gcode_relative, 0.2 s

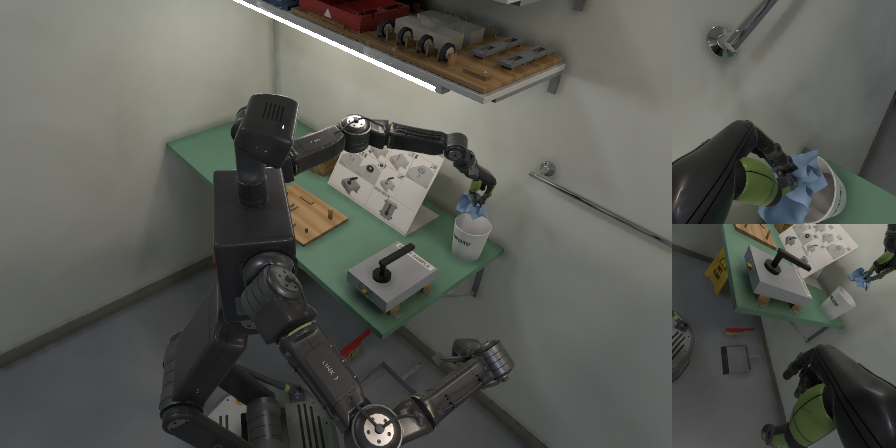R 472 -271 121, 1 0 -100, 19 98 0, 40, tips 15 9 125, 15 85 125, 6 44 74, -10 40 66, -21 39 59. L 719 243 228, 1 -2 -100, -100 1 -1, 0, tips 16 -38 125, 23 -49 125, 8 -47 125, -10 -43 56, -22 -42 51. Base. Camera 11 -914 1147, 17 76 -63, 98 -19 4

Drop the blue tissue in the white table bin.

T1 G91 G1 X0.2 Y0.4 Z0.0 A0.0 B0.0 C0.0 S40.6
T2 G91 G1 X6.7 Y10.8 Z-0.1 A0.2 B0.4 C0.5 S0.0
